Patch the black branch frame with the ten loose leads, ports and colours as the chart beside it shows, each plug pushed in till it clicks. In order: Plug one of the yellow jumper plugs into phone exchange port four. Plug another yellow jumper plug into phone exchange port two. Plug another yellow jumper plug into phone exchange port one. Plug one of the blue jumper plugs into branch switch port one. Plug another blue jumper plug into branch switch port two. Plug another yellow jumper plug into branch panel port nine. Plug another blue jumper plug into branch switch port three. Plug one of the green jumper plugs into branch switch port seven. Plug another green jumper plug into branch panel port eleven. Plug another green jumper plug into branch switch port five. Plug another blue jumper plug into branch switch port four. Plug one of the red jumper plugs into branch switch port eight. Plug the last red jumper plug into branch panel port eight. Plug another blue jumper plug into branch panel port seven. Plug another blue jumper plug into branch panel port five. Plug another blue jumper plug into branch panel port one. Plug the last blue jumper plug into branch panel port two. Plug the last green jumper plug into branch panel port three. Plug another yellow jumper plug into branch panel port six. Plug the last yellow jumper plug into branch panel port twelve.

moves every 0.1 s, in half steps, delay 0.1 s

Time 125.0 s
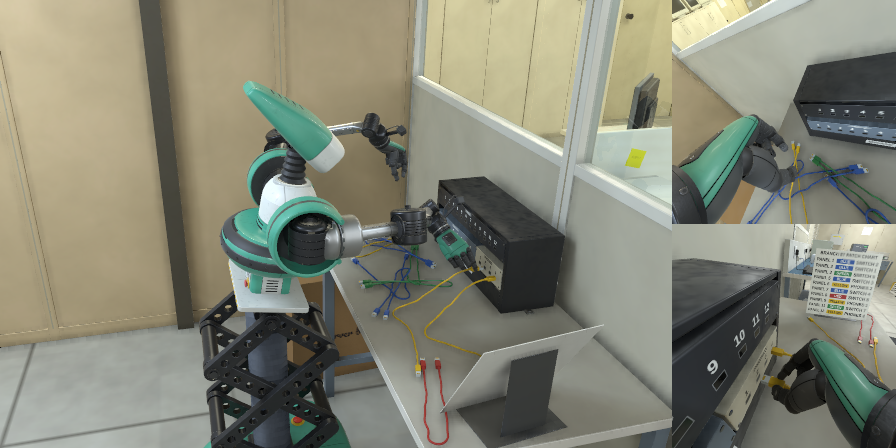C524 R608728681553584507522494403003t517533624i517557626m507545563r490543555l478542550e551670626 L556681754517598488442500418014t515474625i515433626m507457574r490460566l479461560e456657769

R500500500
R501498502493498502500
R503498505486496505500e486514521
R507498506486498505500
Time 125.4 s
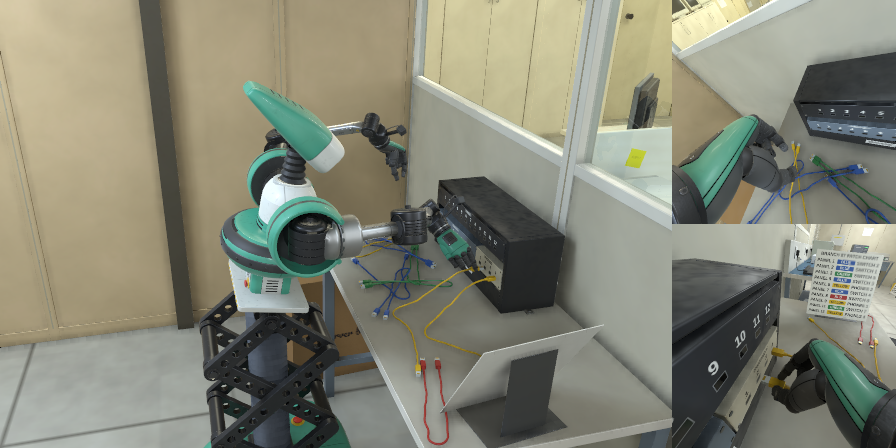C524 R608728681553585506523492403003t517533624i516557625m507545563r490543555l478542550e551670626 L556681754517598488442500418014t515474625i515433626m507457574r490460566l479461560e456657769

R507500504e488518515
R510500503498500499500t500511497e492514506
R510500501e495512503
R510498501
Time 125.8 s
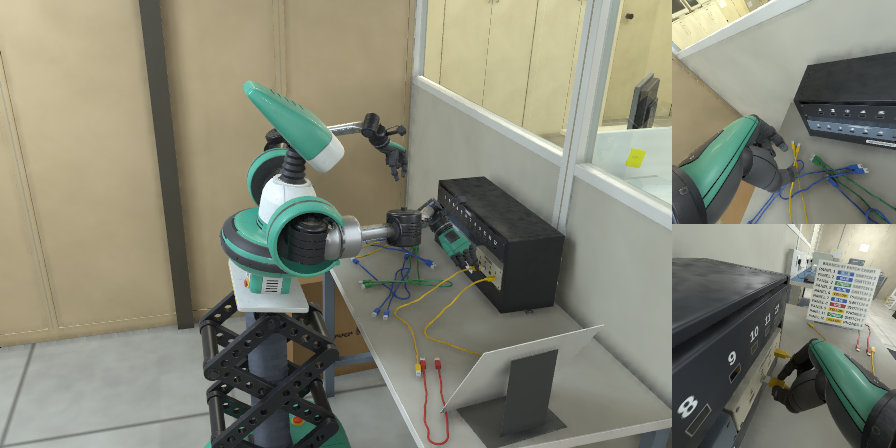C524 R609728682551586501524487404003t517533624i516557625m507545563r490543555l478542550e548674630 L556681754517598488442500418014t515474625i515433626m507457574r490460566l479461560e456657769

R510500503
R508500502i502488496
Rt502513496i502485495l500500501
Rt503515495i503482493
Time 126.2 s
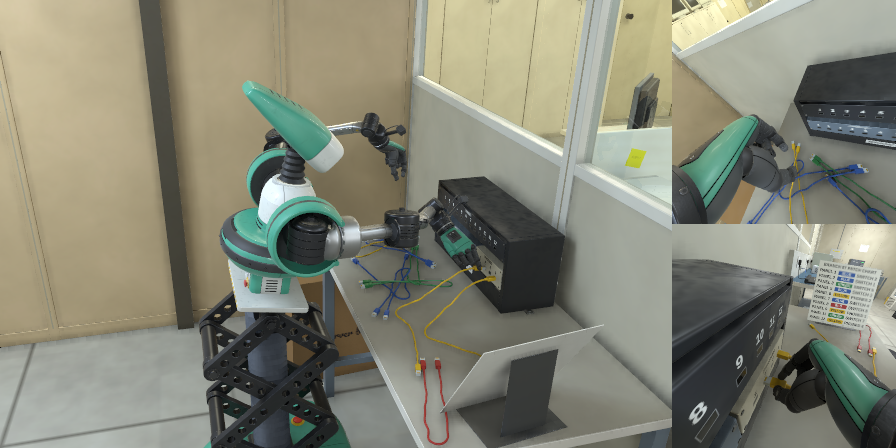C524 R611728682551586501524487404003t515534624i516558626m507545563r490543555l478542550e547674631 L555681754517598488442500418014t515474625i515433626m507457574r490460566l479461560e456657769

Rt503517494i504480492
Rt503520493i504477490
R507502504t504527489i505470485l501500500
R514502508502504499500t504528488i503468483
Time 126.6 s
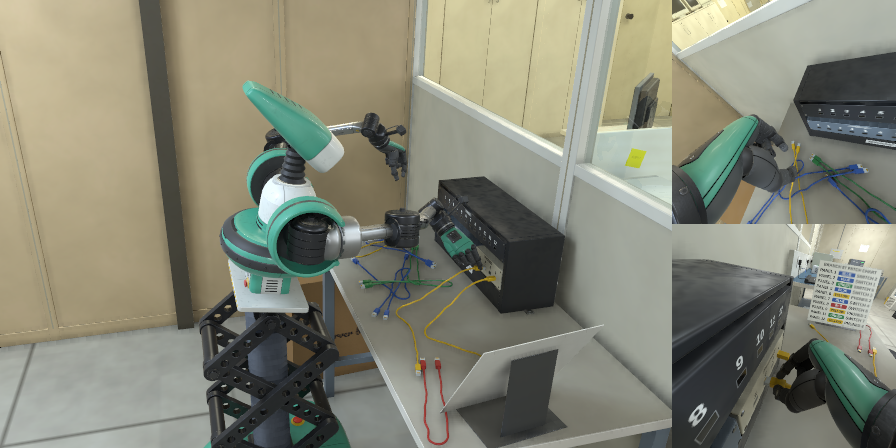C524 R611728682551586501524487404002t516535624i520558626m507545563r490543555l478542551e547674631 L556681754517598488442500418014t515474625i515433626m507457574r490460566l479461560e456657769

R521500514507508498500t505529487i505467482
R525498515509510498500e460518543
R523502508506508500500e461522537
R514510502t508527488i506468484e475514524
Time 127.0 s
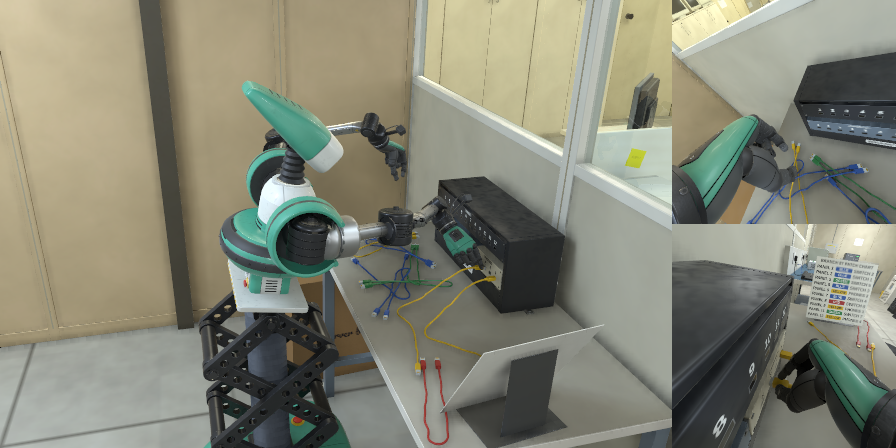C524 R613727684551586501518490402000t511537623i516557626m507545563r490543555l478542551e542676637 L555681754517598488442500418014t515474625i515433626m507457574r490460566l479461560e456657769

Ri505475486e492506506
R500500500t503493503i499506502m500499505r500498505l501498504
Rt503497504i499501502m500499512r500497511l501497509
Rt503498503
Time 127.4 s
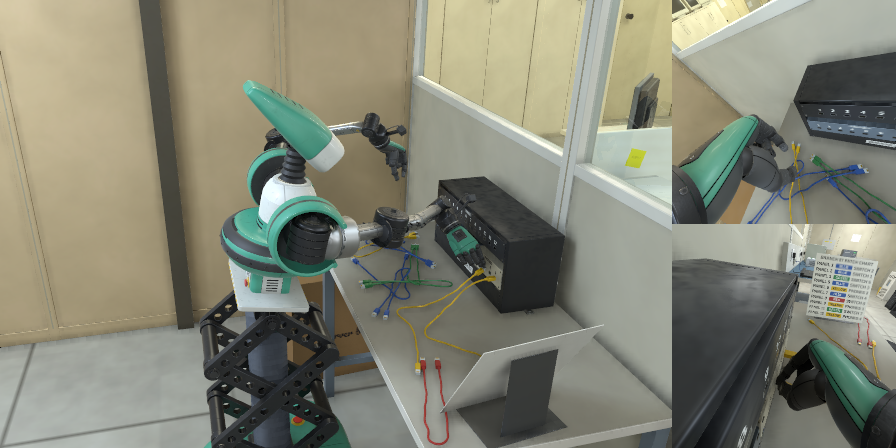C524 R615728684551586501517491402000t512542621i517550624m507544564r490542556l478541552e539678640 L556681754517598488442500418014t515474625i515433626m507457574r490460566l479461560e456657769

Rt502502501
Rt502507498i501494498m499500501r500500501l500500501
Rm500500498r500501498l500501498
Rt501508497i501492497m500500497
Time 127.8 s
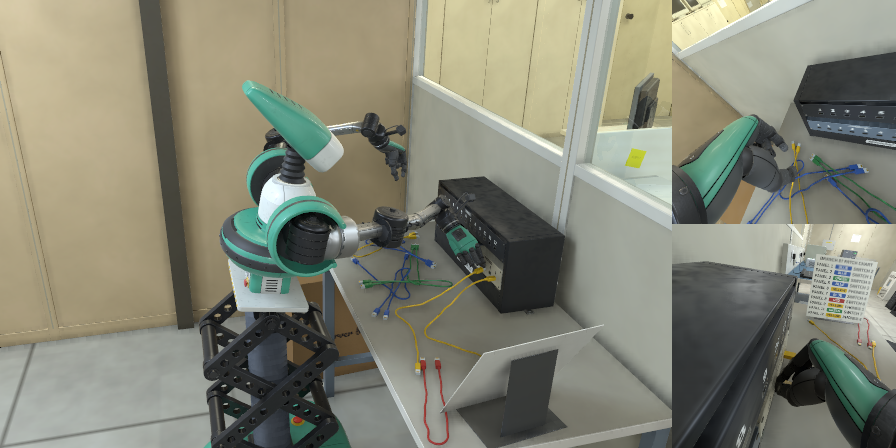C524 R615728684551586501517491402000t514540624i517551625m506544574r490540566l479539560e539677640 L556681754517598488442500418014t515474625i515433626m507457574r490460566l479461560e456657769

Rt502509497i502492497m500500497r500500497
Rt502511497i502491497m500500498r500500498l500500498
Rt502511496i502490496m500500498r500500498
Rt502512496i501488495m500500498r500501498l500500498
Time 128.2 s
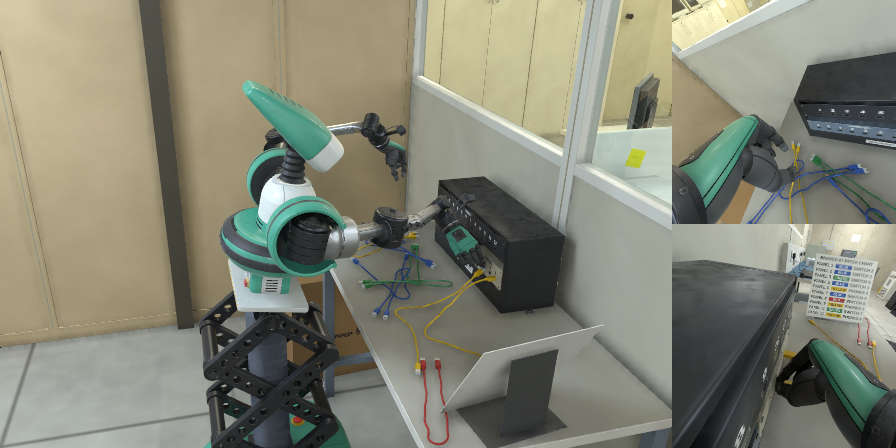C524 R615728684551586501517491402000t514541624i518550625m506544571r490540563l479540557e539678640 L556681754517598488442500418014t515474625i515433626m507457574r490460566l479461560e456657769

Rt502514495i501487494
Rt503515495i502486494m500500498
Rt504516494i503485494r500500499l501501499
Rt504517494i503484493
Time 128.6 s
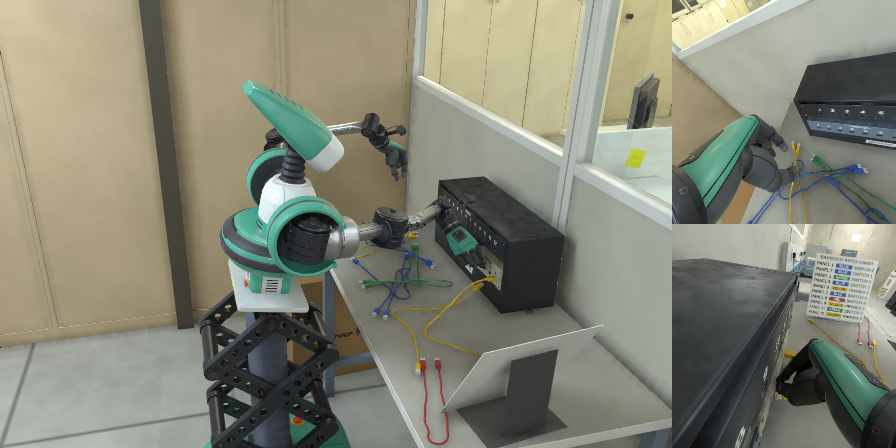C524 R615729684551586501517491402000t513541624i517550625m506544569r490541561l478540555e539678640 L556681754517598488442500418014t515474625i515433626m507457574r490460566l479461560e456657769

Rt504517493i504482492r500500499
R494500498t503513495i502487495
R486500496t503500499i500501499m500500503r500500502l500500502
R475500491t502488500i498516501m500500506l500499504e536500460
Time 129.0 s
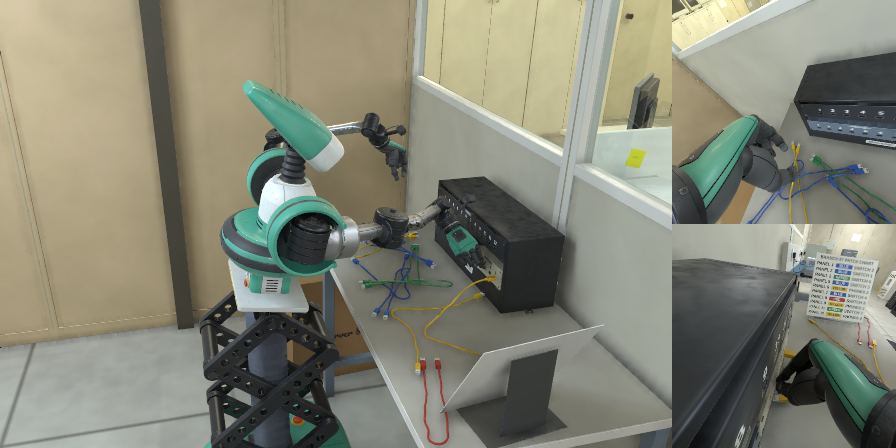C524 R614729684551586501517491402000t513542624i517550625m506544568r490541560l479540555e539678639 L556681754517598488442500418014t515474625i515433626m507457574r490460566l479461560e456657769

R466496489t502485500i498517500m500500506e540496453
R459490485t501487501m500500502r500500502l500499503e538492452
R457484482m500500501e533488455
R463484484r500500502e524486465
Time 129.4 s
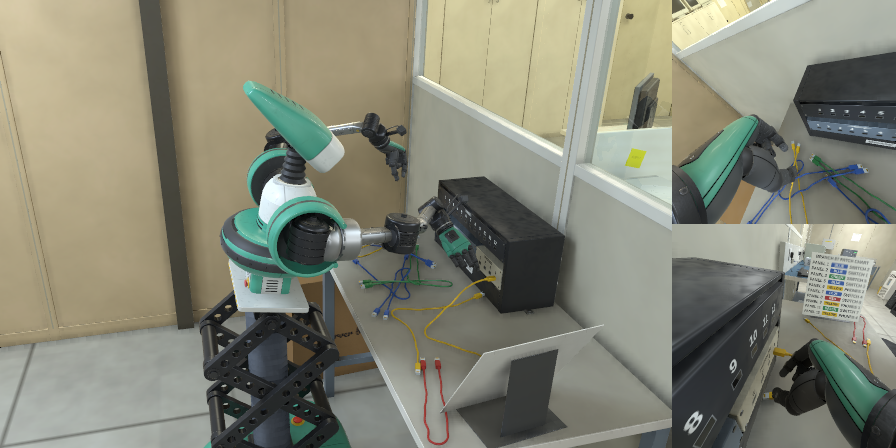C524 R607727682552586501517491402013t515527624i515567625m506544574r490541563l479539559e549677628 L556681754517598488442500418014t515474625i515433626m507457574r490460566l479461560e456657769

R471486486r500500502
R484492492
R493496496r500499501
hold
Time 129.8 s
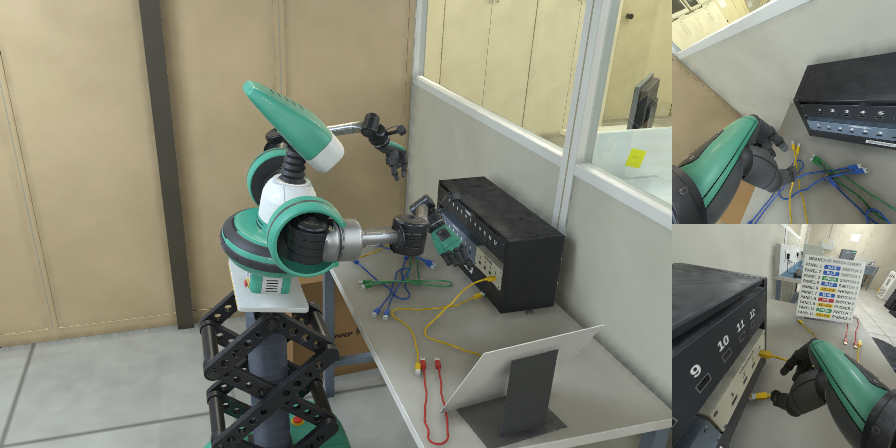C524 R602725679552586501517491402015t515526625i515568625m506544574r490541565l479539559e551676624 L556681754517598488442500418014t515474625i515433626m507457574r490460566l479461560e456657769

hold
R496492501
R492486500e502484499
R488478499e507470498
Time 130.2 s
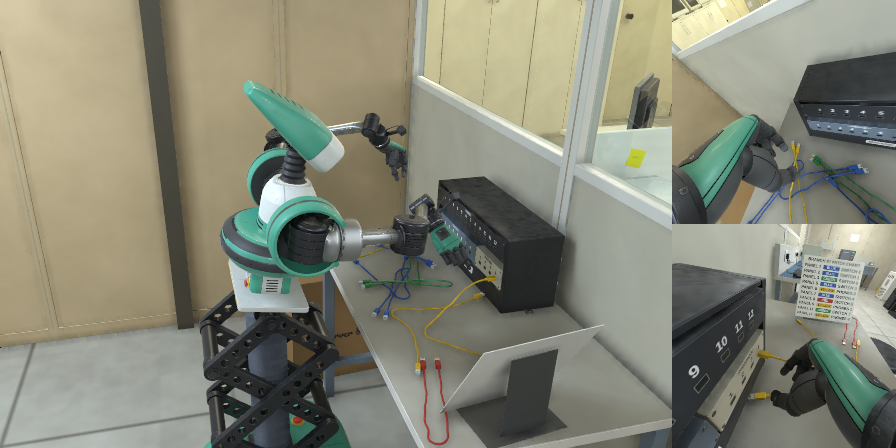C524 R601724680551586501517491402015t515526625i515568625m506544574r490540566l479539559e551675624 L556681754517598488442500418014t515474625i515433626m507457574r490460566l479461560e456657769

R486474498e507462498
R486476498e504466499
R490480499e502472501
R492490500
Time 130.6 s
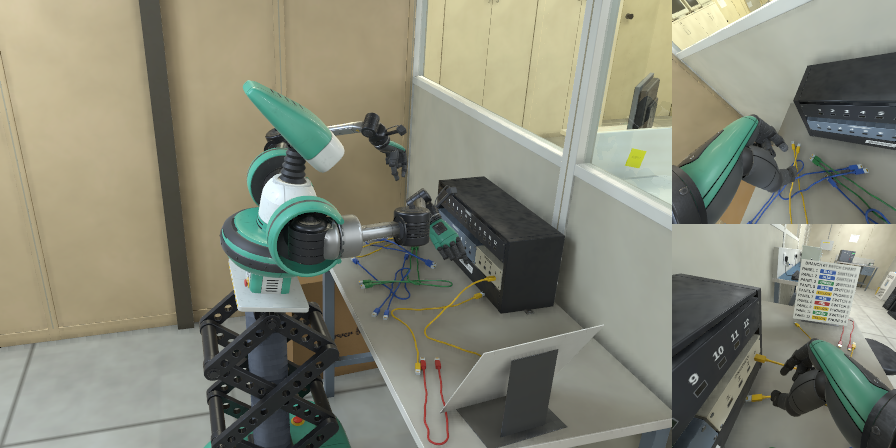C524 R599720679551586501517491402015t515526625i515568625m506544574r490540566l479539559e552669623 L556681754517598488442500418014t515474625i515433626m507457574r490460566l479461560e456657769

hold
R500498500
hold
hold
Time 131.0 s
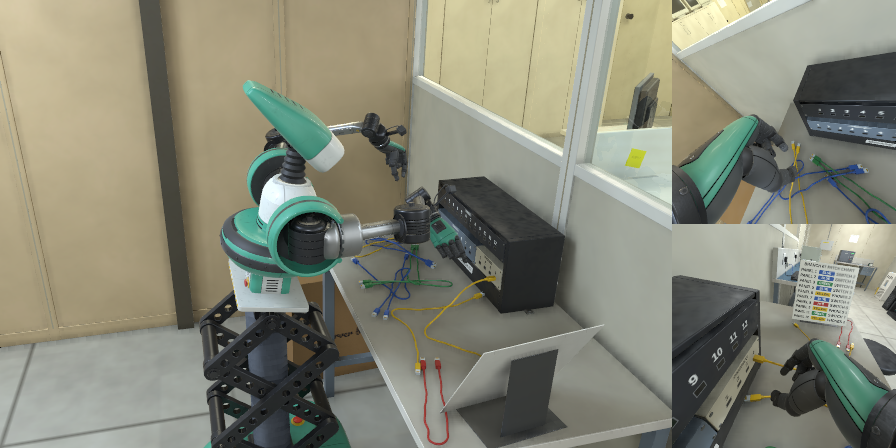C524 R598719679551586501517491402015t515526625i515568625m506544574r490540566l479539559e552667623 L556681754517598488442500418014t515474625i515433626m507457574r490460566l479461560e456657769

B500506500
B500518500
B500531499
B500541499
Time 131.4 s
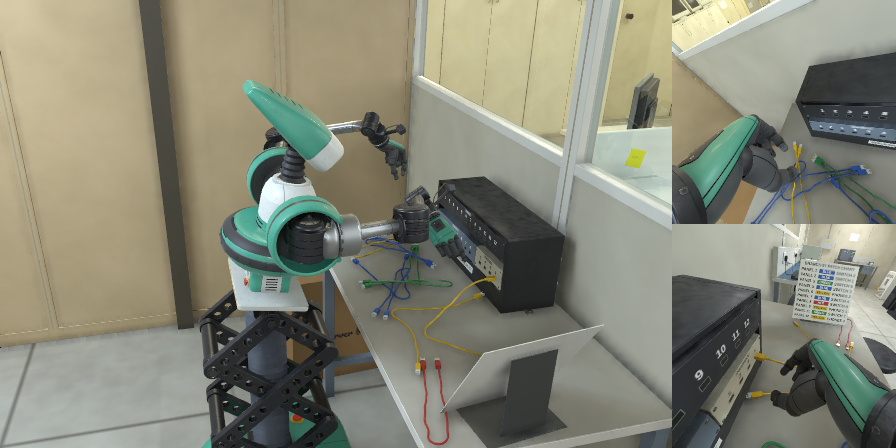C524 R597719684551586501517492402015t515526625i515568625m506544574r490540566l479539559e551667629 L555681759517598489442500418014t515474625i515433626m507457574r490460566l479461560e454657776

B500547499
B500548499
B500545499
B500538499
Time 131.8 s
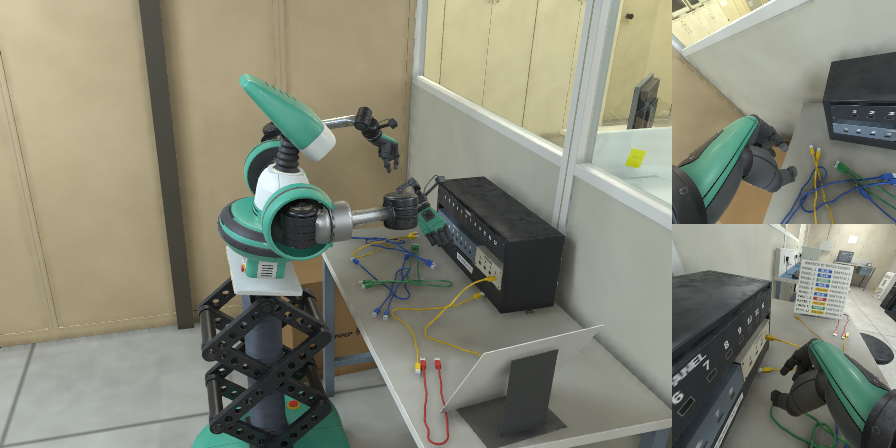C524 R592719702551586501517491402015t515526625i515568625m506544574r490540566l479539559e547667644 L550682777517598488442500418014t515474625i515433626m507457574r490460566l479461560e451657790

B500528499
B500516500
hold
hold
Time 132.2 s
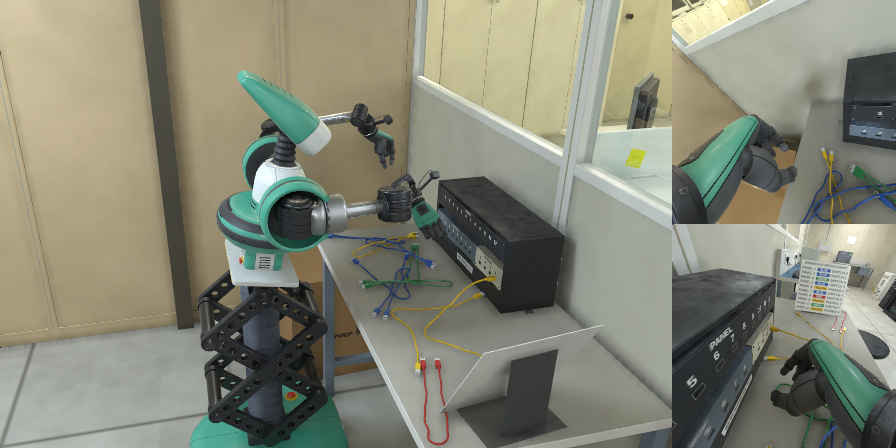C524 R589719712551586500517490402015t515526625i515568625m506544574r490540566l479539559e544667655 L548682787517598488442500418014t515474625i515433626m507457574r490460566l479461560e448657802

hold
hold
hold
hold
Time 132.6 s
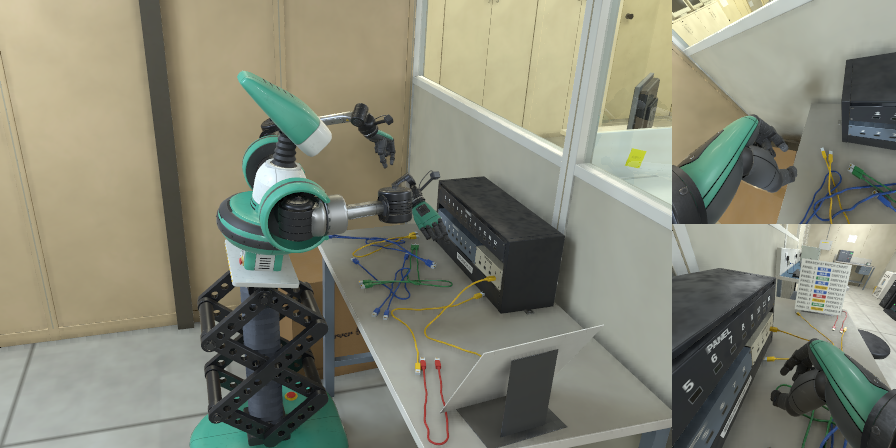C524 R590719711551586501517491402015t515526625i515568625m506544574r490540566l479539559e544667655 L548681786517598488442500418014t515474625i515433626m507457574r490460566l479461560e448657802

hold
hold
hold
hold
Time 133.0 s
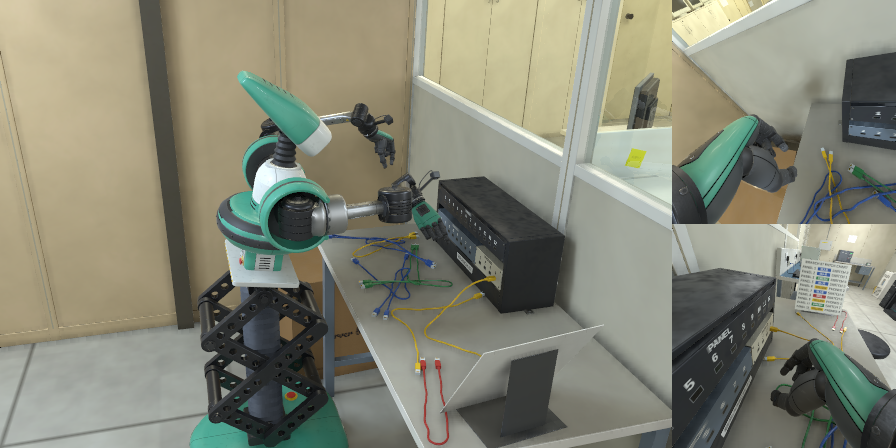C524 R590719711551586501517491402015t515526625i515568625m506544574r490540566l479539559e544667655 L548681786517598488442500418014t515474625i515433626m507457574r490460566l479461560e448657802

R504504486501496498500
R509512467503490497500
R518522439503482495500e532480415
R525532413505474495500e537474392
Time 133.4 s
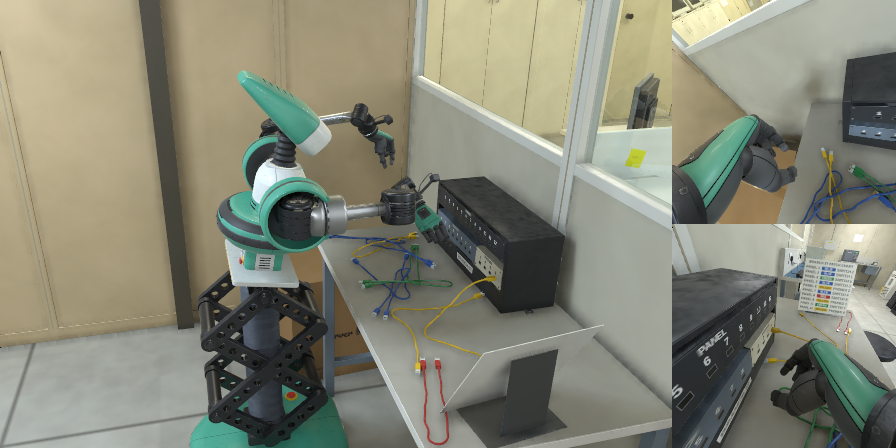C524 R591720707553585504521492403015t515526625i515568625m506544574r490540566l479539559e546667651 L548681786517598488442500418014t515474625i515433626m507457574r490460566l479461560e448657802

R529542388508466494500
R530550376508462494500
R530552386508464494500
R531550407508470494500
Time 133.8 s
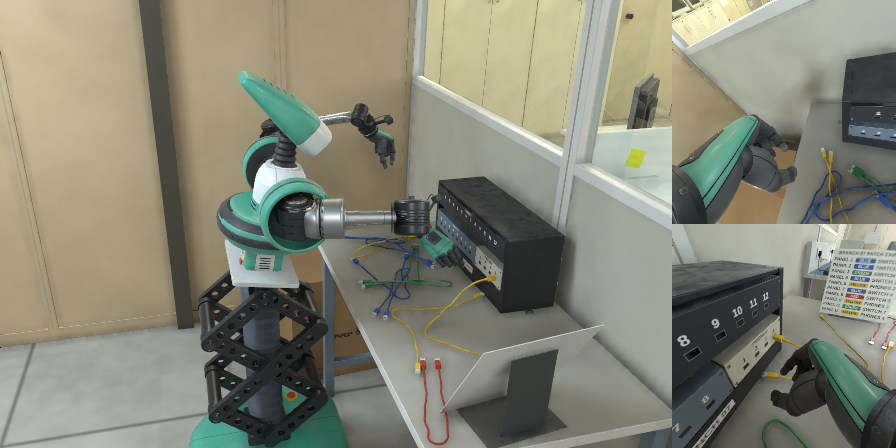C524 R598729685554581521544494410015t515526625i515568625m506544574r490540566l479539559e552663624 L548681786517598488442500419014t515474625i515433626m507457574r490460566l479461560e448657802

R526546439507478496500
R524540465504486499500
R518530488500492500500
R515518500
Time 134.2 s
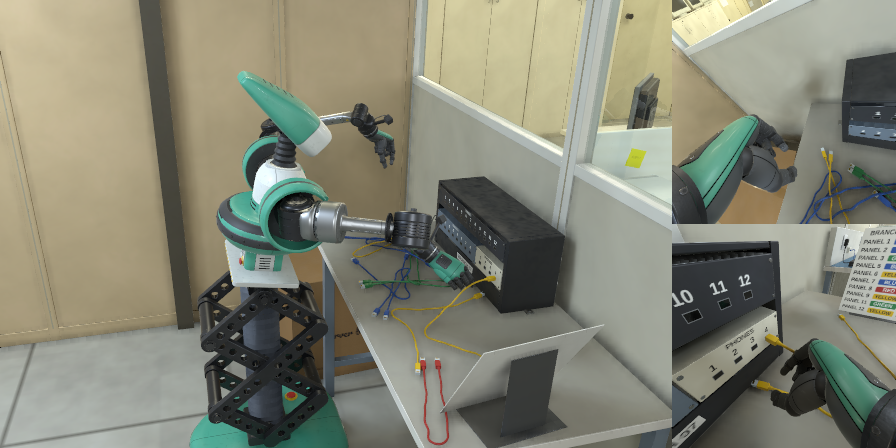C524 R603738674552579533556497417015t515526625i515568625m506544574r490540566l479539559e550664606 L548681786517598488442500418014t515474625i515433626m507457574r490460566l479461560e448657802

R507508504
hold
hold
hold
R507506504502500499500i500499500
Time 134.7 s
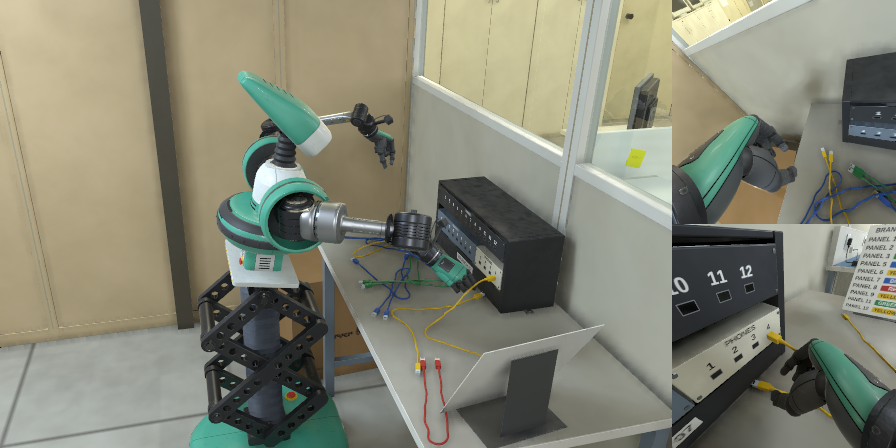C524 R605740674552579532557496418015t515526625i515568625m506544574r490540566l479539559e550665607 L548681786517598488442500418014t515474625i515433626m507457574r490460566l479461560e448657802

R515514506
R526524511502500499500
R531530514t500504500i500497500
R528534513501500498500t500506500i501495500
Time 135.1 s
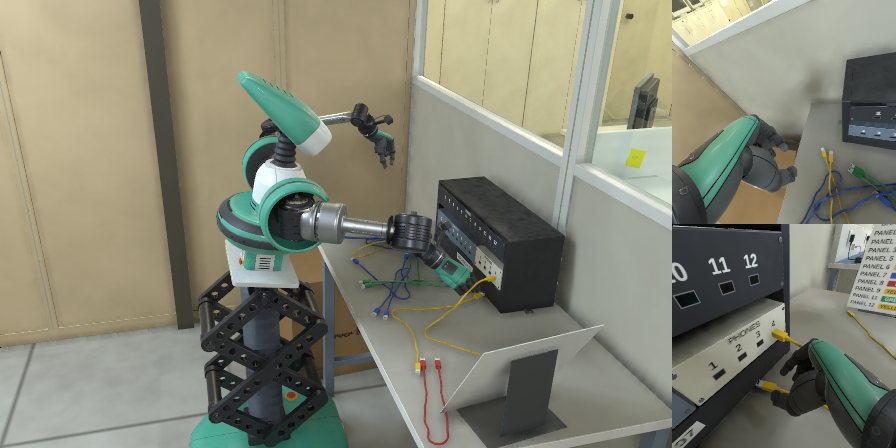C524 R609744676553578534557497418014t515526625i515567625m506543574r490540566l479539559e551667608 L548681786517598488442500418014t515474625i515433626m507457574r490460566l479461560e448657802

R518534509t500506500
R511526505t500505500i501495500
R507516504t500505500i500495500
R504510501t500505500i500495500
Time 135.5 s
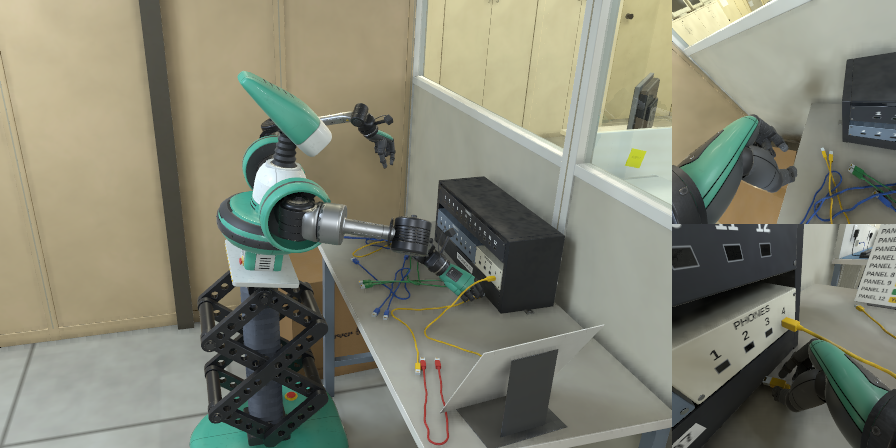C524 R612750678554577533557496418004t515533625i516561626m506543574r490540566l479539559e551672613 L548681786517598488442500418014t515474625i515433626m507457574r490460566l479461560e448657802

Rt500501499i500499499
R498504499t500510497i501491497m500500499r500500499l500500499
R498506499t501518493i503482493m500500497r500500497l501500497
Rt502524490i504477490
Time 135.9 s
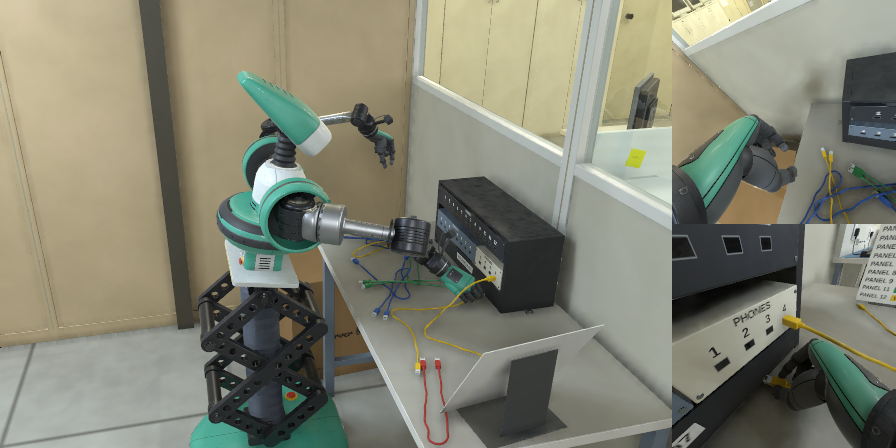C524 R613751678554577534557496418002t516535624i516559625m506544574r490540565l479539559e551672614 L548681786517598488442500418014t515474625i515433626m507457574r490460566l479461560e448657802

Rm500500497r500500497
R501504498i504477490m500500497r500500497l501500498
R501502498500500500500t500522491m500500497l500500498
Rm500500497r500500497l500500498
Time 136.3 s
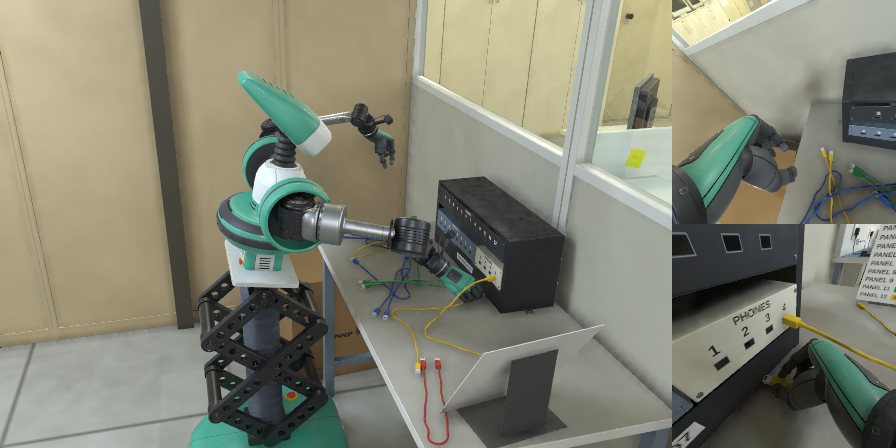C524 R613751678554577534557497418000t516536624i516559625m507544570r491540561l479539556e551673614 L548681786517598488442500418014t515474625i515433626m507457574r490460566l479461560e448657802

R497498497t501522491m500500497r500500497l500500498
R491492494
R486478490m500500497r499501498l500501498
R484460490
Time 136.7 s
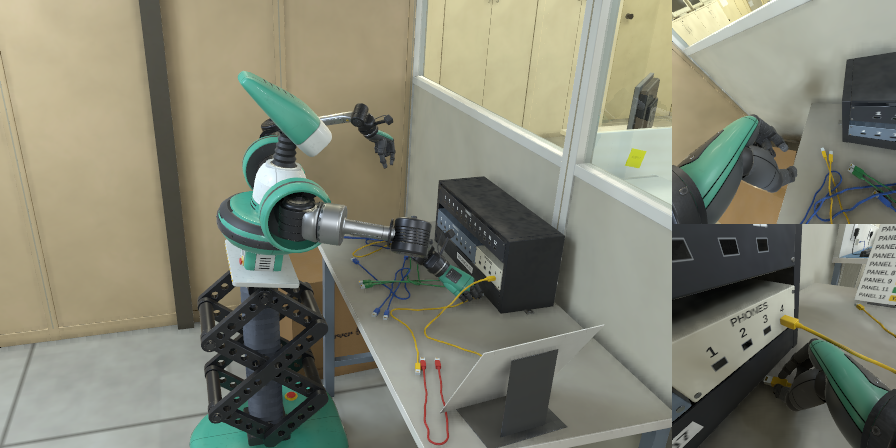C524 R611750677554577534557497418000t515536624i516559625m507544566r491540558l479539553e551672613 L548681786517598488442500418014t515474625i515433626m507457574r490460566l479461560e448657802

R482436489
R484414490t502523491m500501498r500501499l500501499
R486390492
R487372493
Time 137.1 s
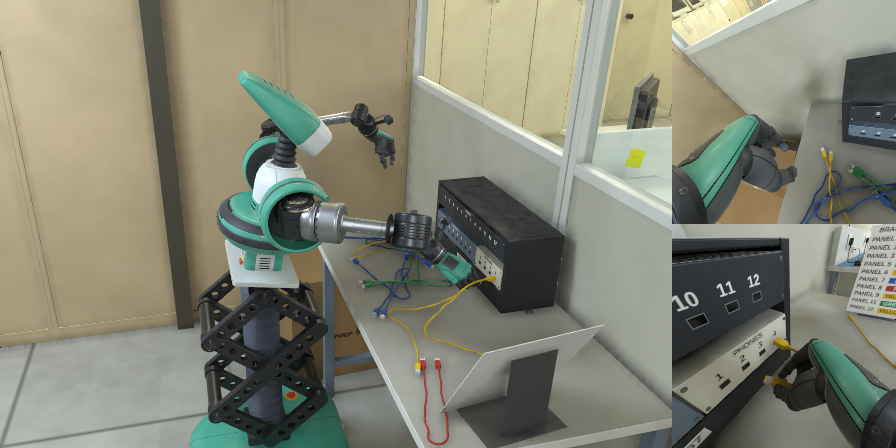C524 R608736675554577534557497418001t515536624i516559625m507545564r490541557l478541552e551665607 L548681786517598488442500418014t515474625i515433626m507457574r490460566l479461560e448657802

R494354492r500501499l500501499e484426465
R501344490
R508338486
R514338479500502500500
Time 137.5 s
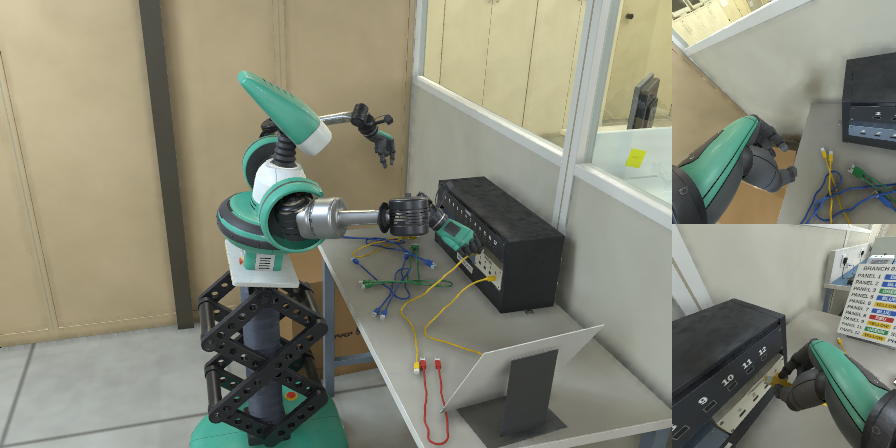C524 R607705673554577534557496418001t515536624i516559625m507545563r490542556l478542551e547651599 L548681786517598488442500418014t515474625i515433626m507457574r490460566l479461560e448657802

R522338471
R528342464
R532344455
R535346447e471456478
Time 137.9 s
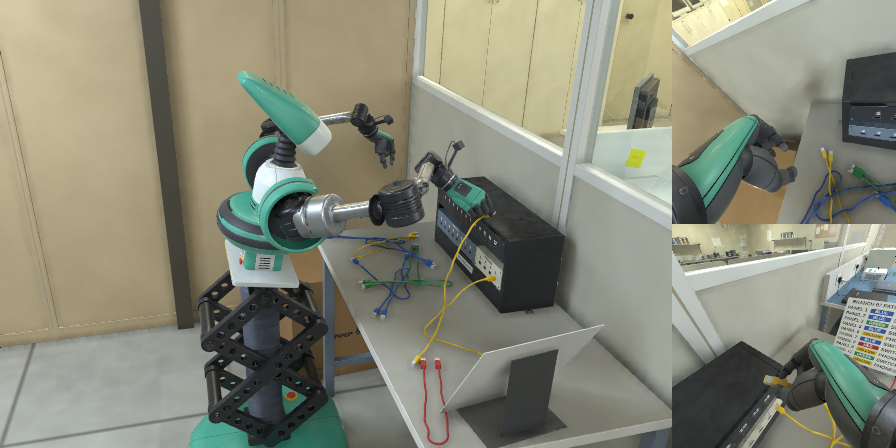C524 R612673667554577534556497417001t515536624i516559625m507545563r490542556l478542551e542640593 L548681786517598488442500418014t515474625i515433626m507457574r490460566l479461560e448657802

R537346444e473452491
R540346442498502499500
R540350442
R540356440
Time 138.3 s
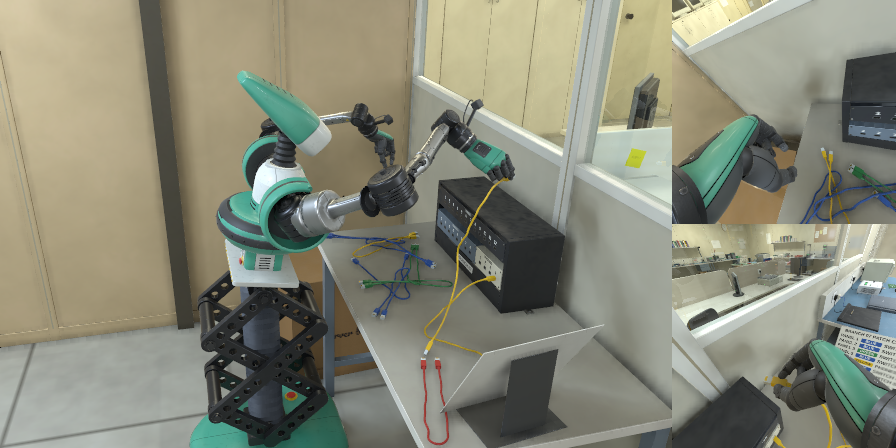C524 R619641655554578533556496417001t515536624i516559625m507545563r490542556l478542551e537631590 L548681786517598488442500418014t515474625i515433626m507457574r490460566l479461560e448657802

R543370437
R544388433
R541414436499502498500
R538436442
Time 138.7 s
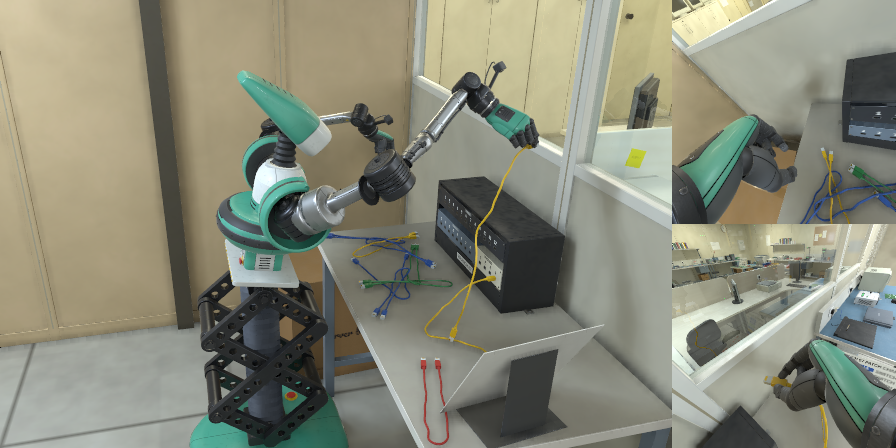C524 R628615642553578533556497417001t515536624i516559625m507545563r490542556l478542551e535624595 L548681786517598488442500418014t515474625i515433626m507457574r490460566l479461560e448657802

R533460453
R529480462500502500500
R520496472
R513502481
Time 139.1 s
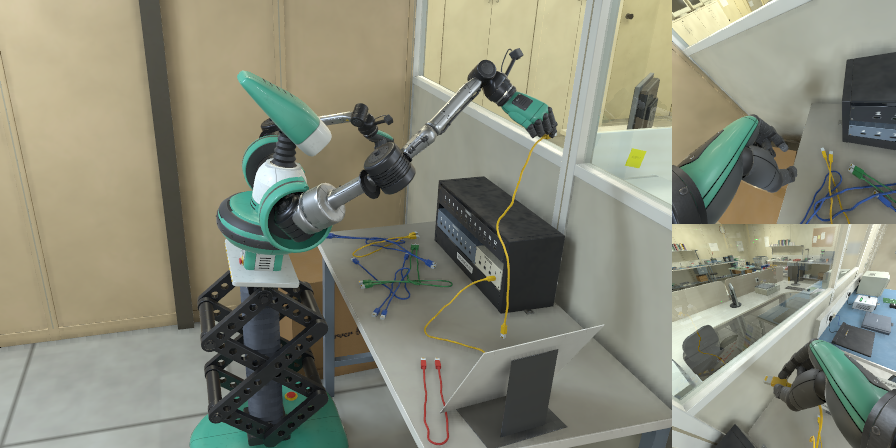C524 R635608632553578532555497417001t515536624i516559625m507545563r490542556l478542551e535621600 L548681786517598488442500418014t515474625i515433626m507457574r490460566l479461560e448657802

R507504489499502498500
hold
hold
hold
